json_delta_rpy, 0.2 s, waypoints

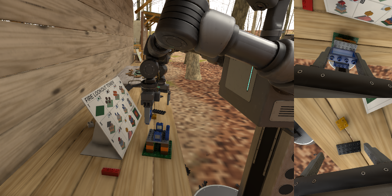R 440 -327 855, 0 1 -100, 93 -38 0, 107. L 502 41 927, 0 0 -100, -13 -99 0, 63. Base. Camera 490 664 1237, 3 -94 -34, -100 -4 1

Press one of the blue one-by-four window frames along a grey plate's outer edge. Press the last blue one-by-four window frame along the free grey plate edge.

{"right": {"position": {"x": 1.9, "y": -30.0, "z": -19.9}, "rotation": {"roll": -0.5, "pitch": -0.1, "yaw": -1.7}}, "left": {"position": {"x": -4.6, "y": -10.3, "z": -6.9}, "rotation": {"roll": -0.2, "pitch": 0.0, "yaw": 0.4}, "grip": 0.48}, "base": {"forward": -0.3, "left": 0.0, "turn_left": 0.0}}
